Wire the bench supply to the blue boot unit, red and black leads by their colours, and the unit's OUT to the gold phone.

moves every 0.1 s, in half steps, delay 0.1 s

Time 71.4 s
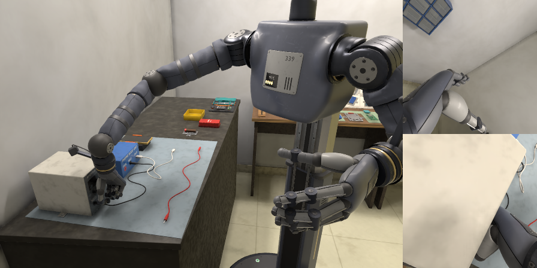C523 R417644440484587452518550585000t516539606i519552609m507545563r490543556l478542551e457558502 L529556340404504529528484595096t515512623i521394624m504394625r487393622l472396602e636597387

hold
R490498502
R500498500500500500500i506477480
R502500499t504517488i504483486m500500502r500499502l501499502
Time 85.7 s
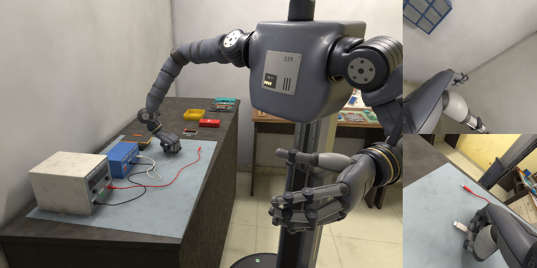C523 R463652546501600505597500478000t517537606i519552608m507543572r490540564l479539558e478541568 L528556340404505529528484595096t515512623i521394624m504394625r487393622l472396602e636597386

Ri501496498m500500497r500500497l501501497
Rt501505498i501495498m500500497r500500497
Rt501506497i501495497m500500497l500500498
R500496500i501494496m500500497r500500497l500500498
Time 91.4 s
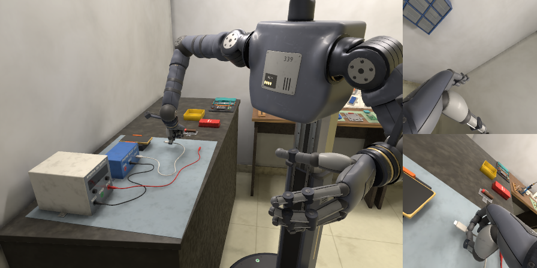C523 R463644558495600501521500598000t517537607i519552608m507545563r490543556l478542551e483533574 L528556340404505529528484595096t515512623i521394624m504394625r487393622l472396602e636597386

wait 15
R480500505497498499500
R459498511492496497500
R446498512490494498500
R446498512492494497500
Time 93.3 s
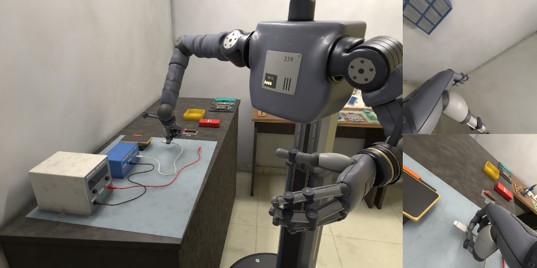C523 R457644559496600497519503598000t518537607i519552608m507545563r490543556l478542551e483532574 L528556340404505529528484595096t515512623i521394624m504394625r487393622l472396602e636597386

R459498511495496498500
R470498507
R478500504
R479500503500500500500
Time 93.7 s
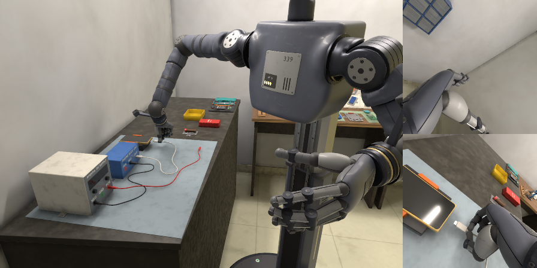C523 R449643561497600494517506598000t518537607i519552608m507545563r490543556l478542551e483533573 L528556340404505529528484595096t515512623i521394624m504394625r487393622l472396602e636597386

R482500504
R482500504
R487500501
Rt501507497i501494496
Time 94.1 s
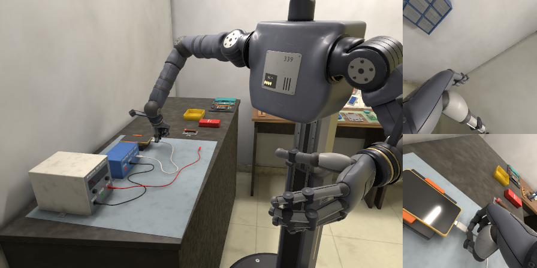C523 R446644562498600494517506598000t517537607i519552609m507545563r490543556l478542551e482534573 L528556340404505529528484595096t515512623i521394624m504394625r487393622l472396602e636597386

Rt502508496i502492495
Rt502509495
Rt502510495i502490494
R492498502t502511494i502489493
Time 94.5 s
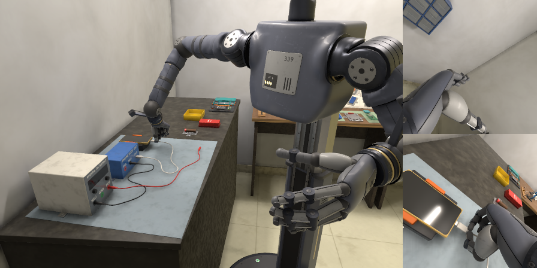C523 R446644562498600494517506598000t517537607i520552609m507545563r490543556l478542551e482534573 L528556340404505529528484595096t515512623i521394624m504394625r487393622l472396602e636597386

R485498501
R476500500
R470500501
R468500502
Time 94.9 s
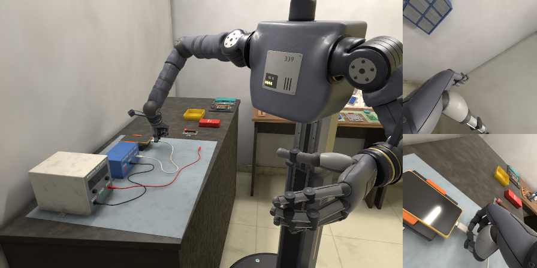C523 R445643563498600494517506598000t516538607i519552609m507545563r490543556l478542551e482535572 L529556340404505529528484595096t515512623i521394624m504394625r487393622l472396602e636597386

R473502499
hold
R474502501
hold
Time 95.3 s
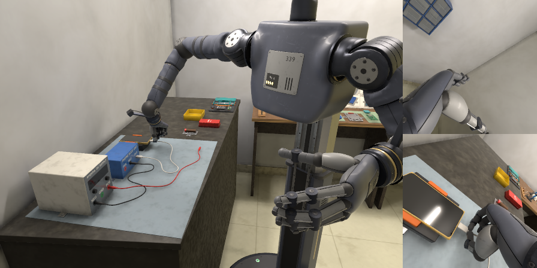C523 R444643562498600494517506598000t516538607i519552609m507545563r490543556l478542551e481535572 L529556340404504529528484595096t515512623i521394624m504394625r487393622l472396602e636597386

R477502502t503513492i503486490l501500501
R487500501t504521486i505480484m500499501r500500501
R496500500500500500500t504519488i505482486
R498500501t501507496i501493496m499500500r500500499l500500499
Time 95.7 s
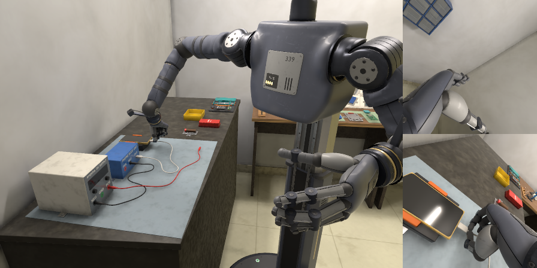C523 R444643562497600494517506598000t517538607i519552609m507545564r490543557l478542551e482534572 L528556340404505529528484595096t515512623i521394624m504394625r487393622l472396602e636597387

Rt500499500i500501500m500501499r500500499
Rt500497500i500502500
Rt499496500i499504500
Rt499495500i499505500
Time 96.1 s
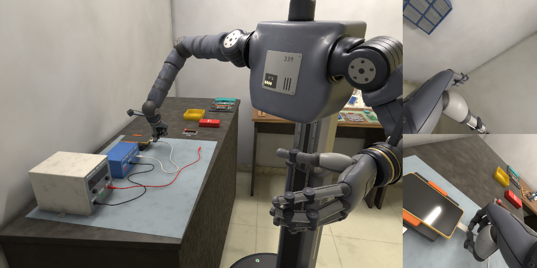C523 R444643562498600494517506598000t516536607i519555609m507546563r490543556l478542550e482534572 L528556340404505529528484595096t515512623i521394624m504394625r487393622l472396602e636597387

Rt500495500i499509499m500499505r500500503l500499503
Rt501498500i499508498m500499506r500499503l501497504
Ri499505499m500500506r500498507l501498506
Ri500500499m499500506r500499504l501499503
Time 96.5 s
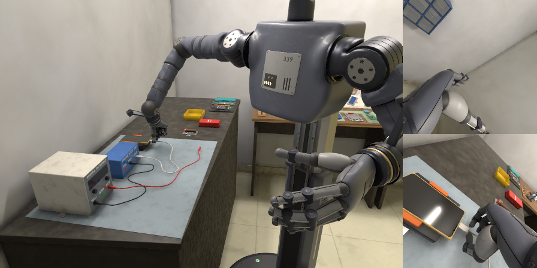C523 R443643562498600494517506598007t517532607i518564608m507545568r490541560l478539554e482534573 L528556340404505529528484595096t515512623i521394624m504394625r487393622l472396602e636597386

R502496499i500498500m499499505l500500502
R510480498500502500500m500500502r500500502l500500502
R521464497500508500500m500500502
R538468491502526499500m500500502r500500502
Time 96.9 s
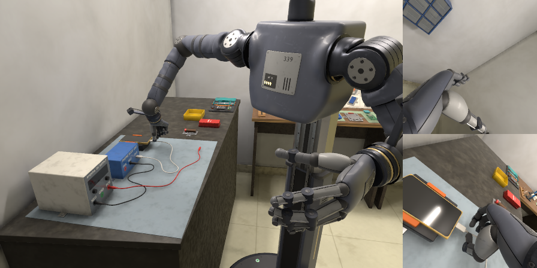C523 R446639562498600494520506598006t517532607i518562608m506544572r490541563l478539557e483531574 L528556340404505529528484595096t515512623i521394624m504394625r487393622l472396602e636597386

R551480482502544499500m500500502r500500502l501500502
R558488477502554499500m500500501
R560490478503558501500
R562492477502560499500r500499501l500500501
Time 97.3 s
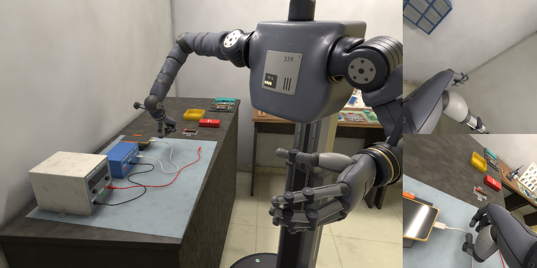C523 R458636558495600497555505583005t517532607i518562608m506544574r490541565l479539559e484529575 L528556340404505529528484595096t515512623i521394624m504394625r487393622l472396602e636597386

R562494477502560499500
R560498478504560498500
R562504477501558497500
R560508478501558497500
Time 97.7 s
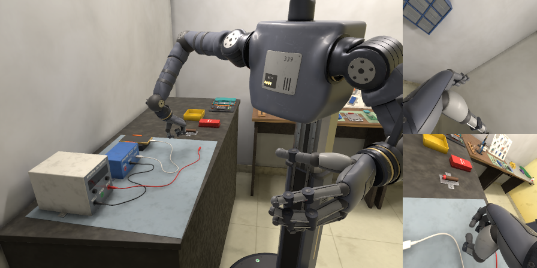C523 R471635553496600501586503551005t517532607i518562608m506544574r490540566l479539560e485528576 L528556340404505529528484595096t515512623i521394624m504394625r487393622l472396602e636597386

R560510478501558497500
R560514478501560497500
R559516479501558497500
R554516479501552497500
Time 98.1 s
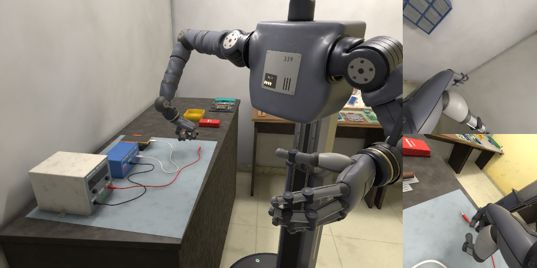C523 R485638548499600504600501508005t517532607i518562608m506544574r490540566l479539560e486526576 L528556340404505529528484595096t515512623i521394624m504394625r487393622l472396602e636597386

R549514482502546499500
R536510487502536499500
R523506492499524498500
R512502497
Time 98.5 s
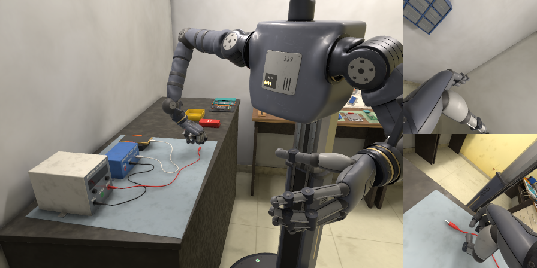C523 R493641545501600505598500480005t517532607i518562608m506544574r490540566l479539560e487525577 L528556340404505529528484595096t515512623i521394624m504394625r487393622l472396602e636597386

R504500500500502500500
R500500500
hold
R500502500
R503516505
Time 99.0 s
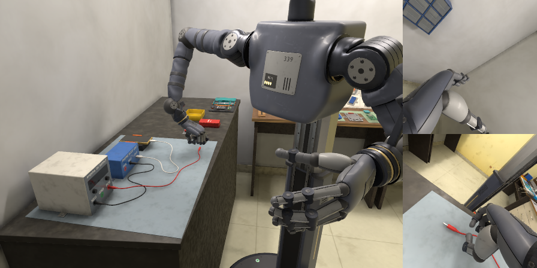C523 R493641545501600505598500479005t517532607i518562608m506544574r490540566l479539560e487525577 L528556340404505529528484595096t515512623i521394624m504394625r487393622l472396602e636597386

R506532513
R504538514497500499500
R503538512
R503532507500500500500
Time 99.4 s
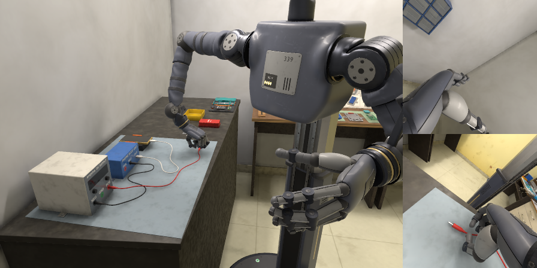C523 R494649548501600504598499479005t517532607i518562608m506544574r490540566l479539560e485530575 L528556340404505529528484595096t515512623i521394624m504394625r487393622l472396602e636597386

R503524501t501504500i501496500
R500512500i501495500
Rt500504500i500495500
Ri500495500
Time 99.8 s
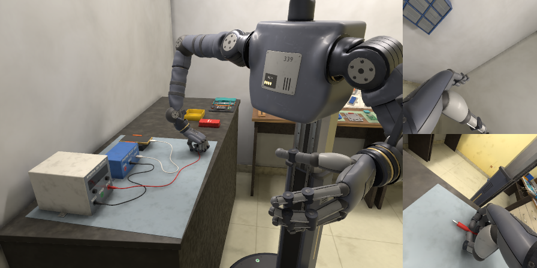C523 R495652548501600505598500479000t518536607i519558608m506544574r490540566l479539560e484533574 L528556340404505529528484595096t515512623i521394624m504394625r487393622l472396602e636597386

R500500500i501495500
Rt500501500i501495500
Rt500502500i500495500
Rt501504497i501495497l500500499
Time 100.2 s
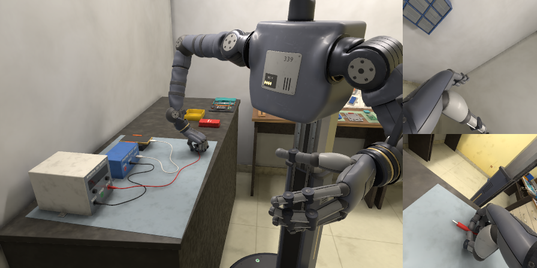C523 R495652548501600505598500479000t517537607i519554609m506544574r490540566l479539560e484532575 L528556340404505529528484595096t515512623i521394624m504394625r487393622l472396602e636597386

Rt502514491i503486491m500500497r500500498l500500498
Rt504523484i505479483r500500497l501500497
R500498500t504524483i505478482m500500497r500500497
R500480500t504522485i505480484m500500497r500500497l501501497
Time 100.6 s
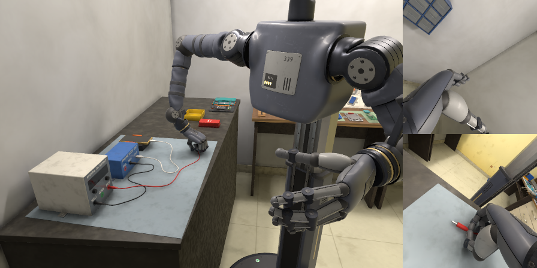C523 R495652548501600505598500479000t518539606i519552607m506544571r490540563l479539557e484532575 L528556340404505529528484595096t515512623i521394624m504394625r487393622l472396602e636597386

R496460497500498500500t503519488i504482487m500500497r500500497
R486456480500486500500t502516490i503484489m500500497r500500497l500500498
R473460462500470500500t502514492i503486491m500500497r500500497l500500498
R456466443500456500500i503487491m500500497l500500498
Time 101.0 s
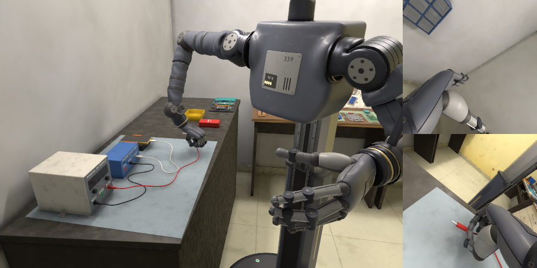C523 R492643544500600504600500491000t518539606i519551608m506544568r490540560l479539554e485529576 L528556340404505529528484595096t515512623i521394624m504394625r487393622l472396602e636597387

R444470431500446500500t501512493i502489492m500500497r500501498l500501498
R441472426500440500500t502514491i503486490m500500497r500501498l500501498
R442476423501438502500t503517490i504484489e457556456
R442484423501440502500t503518489i504483488m500501498r499501499l500501499
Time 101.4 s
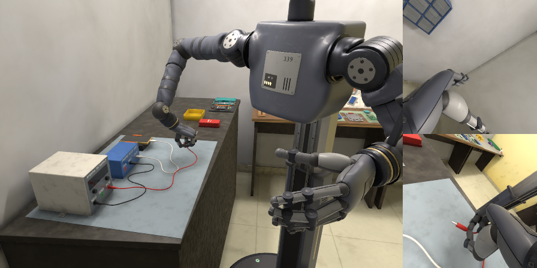C523 R479637528498600504594500534000t518539606i519551608m507544564r491541558l479541552e478539569 L528556340404505529528484595096t515512623i521394624m504394625r487393622l472396602e636597387

R439492422501440502500t503518488i504483487m500501499
R442502423502440499500t503519487r499502499
R440510424500438500500t503520487i504482486m500500501
R440520424501438502500r500501500
